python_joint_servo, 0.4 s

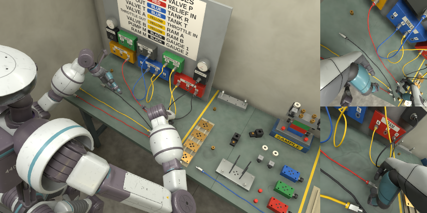R joints 44 52 -42 119 30 -82 61, 597 -256 818, -16 4 -99, 96 -21 -17, 16, tips 24 33 133, 26 83 135, 8 54 93. L joints 38 19 -14 121 55 -106 109, 575 42 967, -15 -90 -40, -39 -32 86, 16, tips 21 -33 154, 23 -83 154, 9 -54 93. Torso joints 501. Base. Camera -68 -651 2067, 50 32 -80, 56 -83 2
right.servo_j([0.763, 0.900, -0.738, 2.070, 0.522, -1.439, 1.058])
right.gripper.move(0.016)
right.move_thumb(0.024, 0.033, 0.133)
right.move_index(0.026, 0.083, 0.135)
right.move_middle(0.008, 0.054, 0.093)
left.servo_j([0.661, 0.340, -0.237, 2.106, 0.967, -1.856, 1.895])
left.gripper.move(0.016)
left.move_thumb(0.021, -0.033, 0.154)
left.move_index(0.023, -0.083, 0.154)
left.move_middle(0.009, -0.054, 0.093)
torso.move(0.501)
base.move(0.000, 0.000, 0.000)

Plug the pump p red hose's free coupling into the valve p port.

right.servo_j([0.752, 0.892, -0.741, 2.054, 0.505, -1.426, 1.064])
right.move_thumb(0.024, 0.032, 0.134)
right.move_middle(0.008, 0.054, 0.092)
left.move_thumb(0.022, -0.033, 0.154)
